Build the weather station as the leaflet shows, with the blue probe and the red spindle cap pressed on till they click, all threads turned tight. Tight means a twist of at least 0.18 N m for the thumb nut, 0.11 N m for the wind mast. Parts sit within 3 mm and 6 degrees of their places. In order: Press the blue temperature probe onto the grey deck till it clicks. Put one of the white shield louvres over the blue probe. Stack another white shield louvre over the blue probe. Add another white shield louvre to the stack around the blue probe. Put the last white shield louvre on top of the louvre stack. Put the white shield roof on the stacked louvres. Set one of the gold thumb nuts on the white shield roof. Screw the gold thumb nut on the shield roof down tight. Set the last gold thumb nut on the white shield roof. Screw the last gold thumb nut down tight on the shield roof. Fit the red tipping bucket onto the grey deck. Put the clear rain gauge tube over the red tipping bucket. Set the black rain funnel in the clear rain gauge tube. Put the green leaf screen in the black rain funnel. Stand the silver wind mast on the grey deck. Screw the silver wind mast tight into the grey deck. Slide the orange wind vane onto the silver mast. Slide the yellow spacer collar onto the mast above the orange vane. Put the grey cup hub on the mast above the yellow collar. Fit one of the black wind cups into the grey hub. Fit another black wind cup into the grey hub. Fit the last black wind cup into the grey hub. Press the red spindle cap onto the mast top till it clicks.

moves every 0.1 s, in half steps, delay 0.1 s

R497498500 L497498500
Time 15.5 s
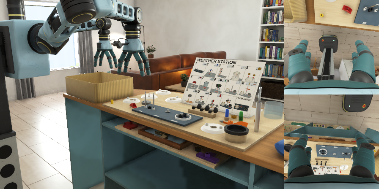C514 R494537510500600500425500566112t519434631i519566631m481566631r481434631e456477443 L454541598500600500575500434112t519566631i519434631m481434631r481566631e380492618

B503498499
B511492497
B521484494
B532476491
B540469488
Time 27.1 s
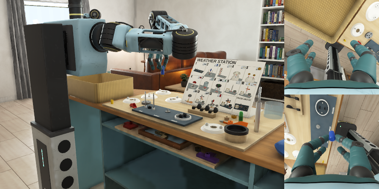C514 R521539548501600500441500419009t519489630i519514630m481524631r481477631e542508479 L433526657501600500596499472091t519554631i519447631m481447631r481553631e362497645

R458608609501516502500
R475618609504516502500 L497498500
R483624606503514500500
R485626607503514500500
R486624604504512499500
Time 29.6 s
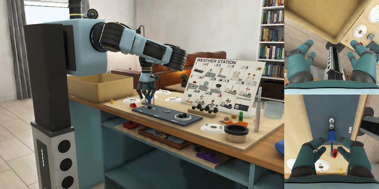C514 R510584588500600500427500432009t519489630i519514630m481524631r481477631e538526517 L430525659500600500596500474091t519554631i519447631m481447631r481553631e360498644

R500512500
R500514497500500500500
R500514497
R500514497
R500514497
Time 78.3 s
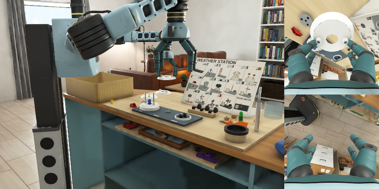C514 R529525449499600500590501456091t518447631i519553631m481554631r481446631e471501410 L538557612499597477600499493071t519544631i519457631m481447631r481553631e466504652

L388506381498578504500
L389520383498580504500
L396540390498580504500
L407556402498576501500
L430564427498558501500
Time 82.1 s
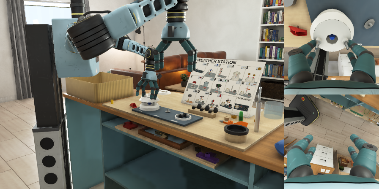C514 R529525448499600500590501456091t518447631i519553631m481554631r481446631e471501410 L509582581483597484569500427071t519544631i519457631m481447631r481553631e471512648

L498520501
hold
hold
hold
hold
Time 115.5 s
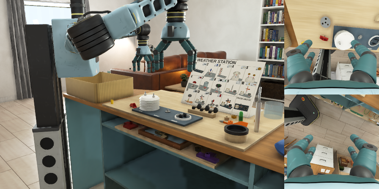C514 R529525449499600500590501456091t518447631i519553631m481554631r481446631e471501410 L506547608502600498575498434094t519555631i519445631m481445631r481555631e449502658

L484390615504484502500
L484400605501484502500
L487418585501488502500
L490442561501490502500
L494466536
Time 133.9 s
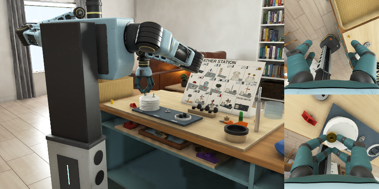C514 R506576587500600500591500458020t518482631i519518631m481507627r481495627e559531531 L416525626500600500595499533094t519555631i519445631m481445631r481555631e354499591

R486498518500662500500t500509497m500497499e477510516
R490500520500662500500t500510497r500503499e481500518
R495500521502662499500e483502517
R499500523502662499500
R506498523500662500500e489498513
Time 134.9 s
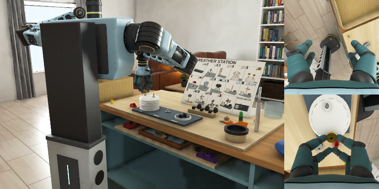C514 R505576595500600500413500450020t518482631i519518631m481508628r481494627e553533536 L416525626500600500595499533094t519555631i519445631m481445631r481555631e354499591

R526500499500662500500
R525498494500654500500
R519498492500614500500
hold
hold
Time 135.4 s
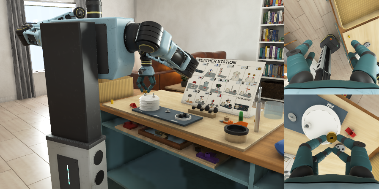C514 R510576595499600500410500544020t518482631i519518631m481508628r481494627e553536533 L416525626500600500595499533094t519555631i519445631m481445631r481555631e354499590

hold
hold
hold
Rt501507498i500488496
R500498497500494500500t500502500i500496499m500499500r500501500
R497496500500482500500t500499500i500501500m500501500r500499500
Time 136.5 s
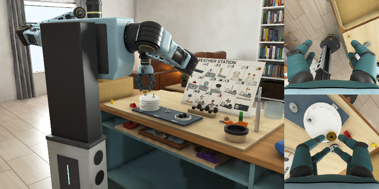C514 R508574595500600500400500510033t518476631i519524631m481515629r481486629e553533535 L416525626500600500595500533094t519555631i519445631m481445631r481555631e354499591

R477494489500344500500r500493501
R480498485500342500500m500504501
R483498480501342502500r500497501
R488498477501342502500
R491498474498344501500
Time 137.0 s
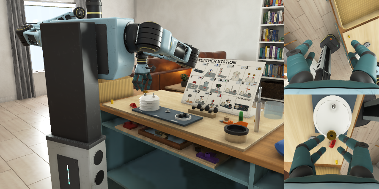C514 R504573594500600500434500425033t518475631i519525631m481523631r481477630e555526537 L416525626500600500595499533094t519555631i519445631m481445631r481555631e354499591

R496500474500344500500
R502498472500344500500
R506500474500342500500
R511498475500342500500
R515500477500342500500
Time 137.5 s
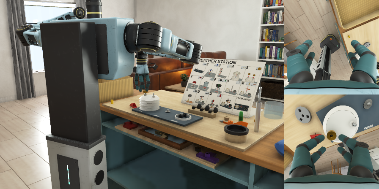C514 R503573589500600500543500410033t518475631i519525631m481524631r481476631e559522536 L416525626500600500595499533094t519555631i519445631m481445631r481555631e354499591

R520498480500342500500
R524498485500342500500
R526498491500342500500
R526500496500342500500
R524500500500342500500
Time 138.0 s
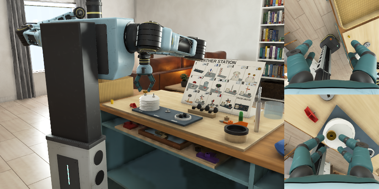C514 R507573586500600500599500483033t518475631i519525631m481524631r481476631e562518533 L416525626500600500595499533094t519555631i519445631m481445631r481555631e354499591

R523500505500344500500
R521498512500342500500
R519498516500342500500
R514498520500342500500
R510502520500342500500
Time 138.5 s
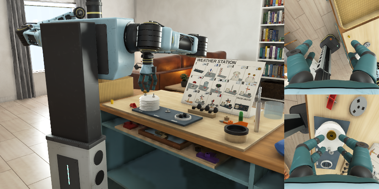C514 R512573588500600500554500584033t518475631i519525631m481524631r481476631e564515532 L416525626500600500595499533094t519555631i519445631m481445631r481555631e354499591

R504512522500342500500
R500522520500350500500
R498520514500390500500
R499514506500436500500
R500504500
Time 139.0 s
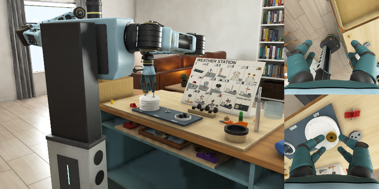C514 R512575593500600499463500593033t518475631i519525631m481524631r481476631e562514535 L416525626500600500595500533094t519555631i519445631m481445631r481555631e354499591

hold
hold
hold
Rt501505500i500495500m500495500r500505500
hold
R500500497500502500500t500505500i500495500m500495500
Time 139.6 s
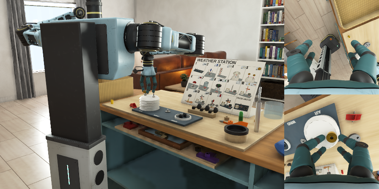C514 R512576593500600499456501590028t519478631i519523631m481522631r481478631e562514535 L416525626500600500595499533094t519555631i519445631m481445631r481555631e354499591

Rt500505500i500495500m500495500r500505500
R500500497500504500500t500505499i500492498m500492498r500508498
R502500496500508500500t500516493i500475489m500476489r500524489
R503498493502524499500t500525487i500463478m500465479r500535479
R503498490502546499500t500522489i500467481m500475485r500525485
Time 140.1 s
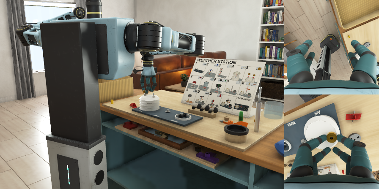C514 R512576593500600499459501591019t519483630i519518631m481506627r481494626e562514535 L416525626500600500595499533094t519555631i519445631m481445631r481555631e354499591

R504498485502582499500t500518492i500471485m500485491r500515491
R502498479501616502500t500516493i500474487m500488493r500512493
R500498476501640502500t500514494i500476488m500490494r500510494
R494498475501650502500i500477489m500491495r500509495
R490498475500654500500t500514495i500478490r500509496
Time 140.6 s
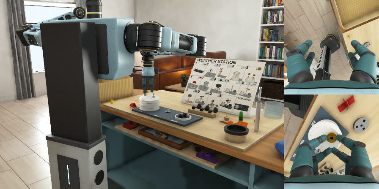C514 R512576590500600500512500599019t519483630i519518631m481505626r481494626e563515533 L416525626500600500595499533094t519555631i519445631m481445631r481555631e354499591

R486498478500656500500
R482498481500656500500t500514494i500477490m500490495r500510495
R480498485500656500500
R476498490500656500500
R477498495500656500500
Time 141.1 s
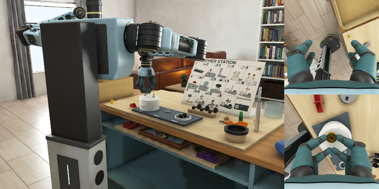C514 R509576586500600500595500530019t518482630i519518630m481506626r481494626e563518532 L416525626500600500595499533094t519555631i519445631m481445631r481555631e354499591

R476498500501656502500
R477498506501656502500
R480498510500656500500
R483498514500656500500
R487498517500656500500
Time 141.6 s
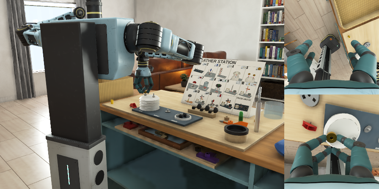C514 R504576587500600500573500432019t518482630i519518631m481506626r481494626e560522534 L416525626500600500595500533094t519555631i519445631m481445631r481555631e354499591

R492498520502656499500
R496498522502656499500
R501498522502656499500i500476489
R507498520500656500500
R511498519500656500500
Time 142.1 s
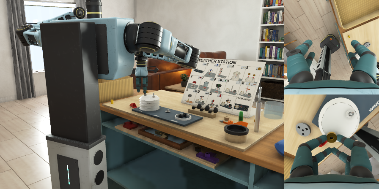C514 R503576592500600500477500403019t518482630i519518631m481506626r481494626e556527536 L416525626500600500595499533094t519555631i519445631m481445631r481555631e354499591

R516498516500656500500
R519498513502656499500
R523498508502656499500
R525498504500656500500
R526498499500656500500
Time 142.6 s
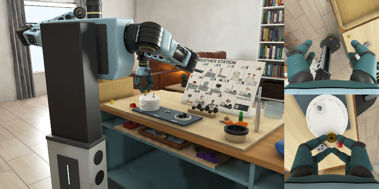C514 R506576595500600500404500472019t518482630i519518631m481506626r481494626e554531536 L416525626500600500595499533094t519555631i519445631m481445631r481555631e354499591

R525498494499648498500e492530486
R517498493499608498500
R510498493500564500500
hold
R502498496
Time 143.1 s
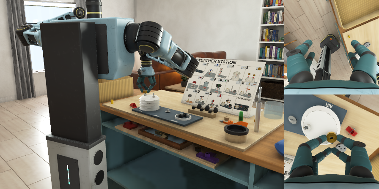C514 R510576595500600500411500545019t518482630i519518631m481506626r481494626e553536533 L416525626500600500595499533094t519555631i519445631m481445631r481555631e354499591

hold
hold
R500498497500498500500t500511496i499481492m500492496r500508496
R500498497500494500500t500504499i500493498m500497499r500503499
R499494498500480500500t500499500i500501500m500501500r500499500
R494490499500462500500t500497500i500503500m500503500r500497500
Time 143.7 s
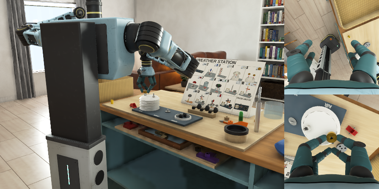C514 R510576595500600500412500548020t518482630i519518631m481506627r481494627e553536533 L416525626500600500595500533094t519555631i519445631m481445631r481555631e354499591

R488484501500424500500t500495500i500505500m500505500r500495500
R483478500500388500500
R479480498500362500500t500498500i500502500m500508502r500492502
R477488495500350500500i500501500m500510503r500490503
R477494489500346500500t500500501m500510503r500490503
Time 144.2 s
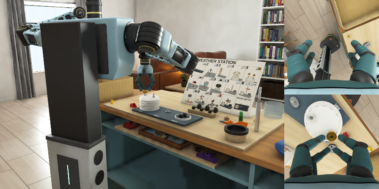C514 R508574595500600500400500508030t518477630i519523631m481511627r481489627e554532535 L416525626500600500595500533094t519555631i519445631m481445631r481555631e354499591

R480498485500344500500t500499501m500508502r500492502
R483498480500342500500
R488498477500342500500m500503501r500497501
R491498474500342500500m500502501r500498501
R497498472500344500500
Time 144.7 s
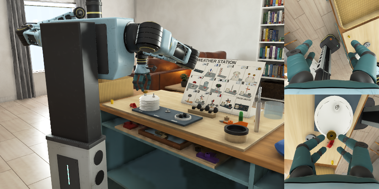C514 R504573593500600500452500412031t518476631i519524631m481523630r481477630e555527537 L416525626500600500595500533094t519555631i519445631m481445631r481555631e354499591

R502498472500344500500
R506498474498344501500
R511500475498342501500
R516500478498342501500
R520500480500342500500
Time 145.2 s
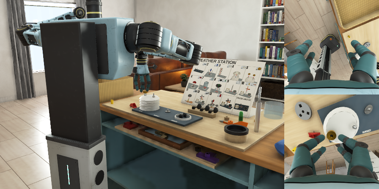C514 R504573588500600500553500415031t518476631i519524631m481524631r481476631e559523535 L416525626500600500595499533094t519555631i519445631m481445631r481555631e354499591

R524498485501344502500
R526498491501344502500
R526498496500344500500
R524500503500342500500
R523500505500342500500
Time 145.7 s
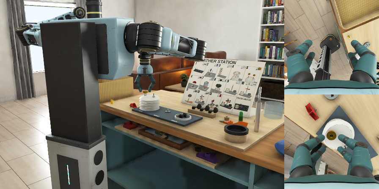C514 R508573586500600500600500505031t518476631i519524631m481524631r481476631e563518533 L416525626500600500595499533094t519555631i519445631m481445631r481555631e354499591

R520500510500342500500
R518498514500342500500
R514498520500342500500
R510500520500342500500
R504512522500342500500
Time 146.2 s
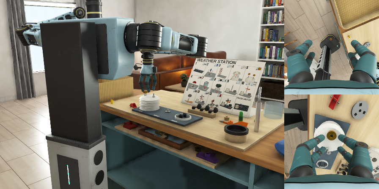C514 R512573589500600500544500590031t518476631i519524631m481524631r481476631e564515533 L416525626500600500595499533094t519555631i519445631m481445631r481555631e354499591

R500522520500350500500
R499520516500390500500
hold
hold
hold
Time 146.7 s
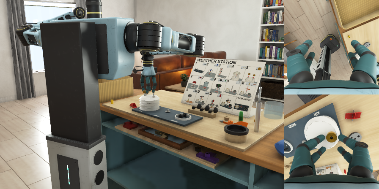C514 R512576593500600499459501591031t518476631i519524631m481524631r481476631e562514535 L416525626500600500595500533094t519555631i519445631m481445631r481555631e354499591

R502500496
hold
Rt500505500i500495500m500495500r500505500
hold
Rt500505500i500495500m500495500r500505500
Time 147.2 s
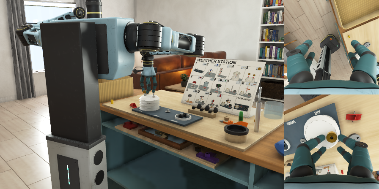C514 R512576593500600500456500590027t518478631i519522631m481522631r481478631e562514535 L416525626500600500595499533094t519555631i519445631m481445631r481555631e354499591

Ri500498500m500498500
R500498497500502500500t500511496i500484494m500484494r500516494
R500500497500504500500t500520490i500469484m500470484r500530484
R500500497500508500500t500523488i500464480m500468481r500532481
R503498493501524502500t500520490i500469483m500482489r500517489
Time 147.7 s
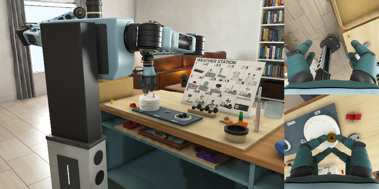C514 R512576593500600499457501590019t518483630i519518630m481505626r481495626e562514535 L416525626500600500595500533094t519555631i519445631m481445631r481555631e354499591

R503498490501546502500t500518492i500471485m500485492r500514492
R503498483500582500500t500517493i500472486m500486493r500513493
R502498479500616500500m500487493
R499498474500640500500t500516493i500473487r500512493
R494498475500650500500i500474487m500488493
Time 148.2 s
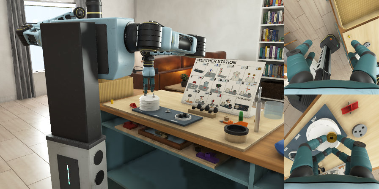C514 R512576591500600500501500600019t518483630i519518630m481505626r481495626e563515534 L416525626500600500595500533094t519555631i519445631m481445631r481555631e354499591

R490498475500654500500t501516494i500474488r500511494
R485498479500656500500m500489494
R482498481500656500500t500515494i500475488
R478498486500656500500
R476498490500656500500r500510495
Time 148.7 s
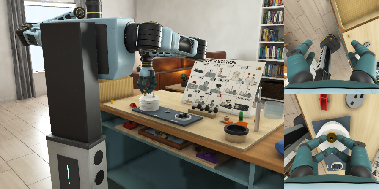C514 R510576587500600500587500549019t518482630i519518630m481506626r481495626e564518532 L416525626500600500595499533094t519555631i519445631m481445631r481555631e354499591

R475498496500656500500
R476498500500656500500
R477498506500656500500
R480498510500656500500i500476489m500490495
R483498514502656499500
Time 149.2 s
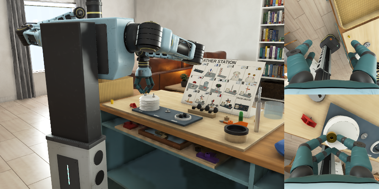C514 R506576586500600499591500459019t518482630i519518630m481505626r481494626e561522534 L416525626500600500595500533094t519555631i519445631m481445631r481555631e354499591

R487498517502656499500
R492498520502656499500
R498498521502656499500e477528509
R504498522500656500500
R508498521500656500500
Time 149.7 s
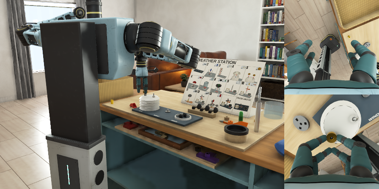C514 R503576591500600500498500400019t518483630i519518630m481506626r481494626e557527536 L416525626500600500595499533094t519555631i519445631m481445631r481555631e354499591

R511498519500656500500
R516498516502656499500
R521498512502656499500t501514495i499477489r500509495
R523498508502656499500
R524498503500656500500e500510493
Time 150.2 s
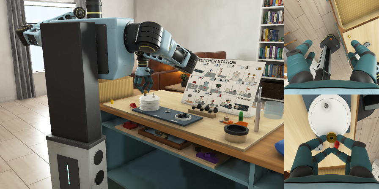C514 R505576595500600500412500452019t518483630i519518630m481506626r481494626e554532536 L416525626500600500595500533094t519555631i519445631m481445631r481555631e354499591

R526498499500656500500e503508490
R524498493500648500500
R519498492500610500500i499477489m500491495
Ri499477489
hold
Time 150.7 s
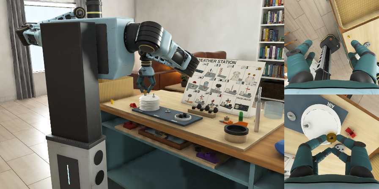C514 R510576595500600500410500543019t519482630i519518630m481506626r481494626e554535534 L416525626500600500595500533094t519555631i519445631m481445631r481555631e354499591

hold
hold
hold
R500498497500498500500t500510497i500482493m500493497r500507497
R500498497500494500500t500504499i500494498m500498499r500502499
R498494497500482500500t500499500i500501500m500501500r500499500
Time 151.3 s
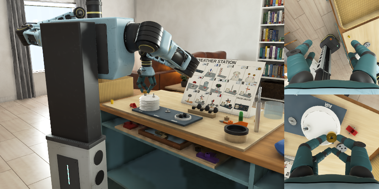C514 R510576595500600500412500548020t519482630i519518630m481506627r481494626e554535533 L416525626500600500595500533094t519555631i519445631m481445631r481555631e354499591

R494490499500462500500t500497500i500503500m500503500r500497500
R488484501500424500500t500495500i500504500m500505500r500495500
R483478500500388500500t500494500i500505500m500511502r500489502
R478482496500362500500t500497500i500503500m500513503r500488503
R477488495500350500500m500511503r500489503
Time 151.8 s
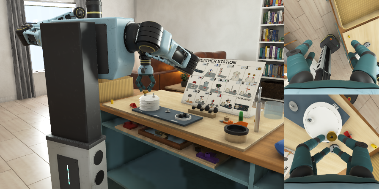C514 R508574595500600500400500508031t519476631i519524631m481514628r481486628e554533535 L416525626500600500595500533094t519555631i519445631m481445631r481555631e354499591

R477494489500344500500m500507502r500492502
R480496485500344500500m500504502r500495502
R483498480500342500500m500503501
R486498478500342500500
R491500474500342500500
